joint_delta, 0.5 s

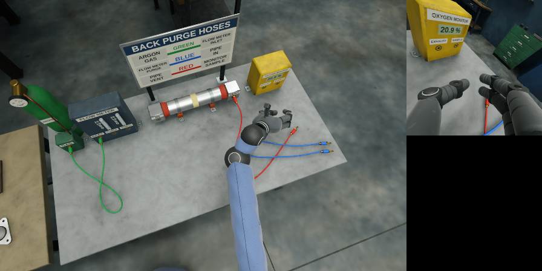R joints -2 24 23 95 42 -58 73, 597 -921 106, 27 -80 -54, -77 -52 38, 19, tips 0 -22 176, 15 20 178, -15 21 178. Torso joints 879. Base. Camera 326 -429 992, 35 -17 -92, -45 -89 -1

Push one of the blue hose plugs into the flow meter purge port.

R584561404360827486410501t500500500m500501500 B500500500
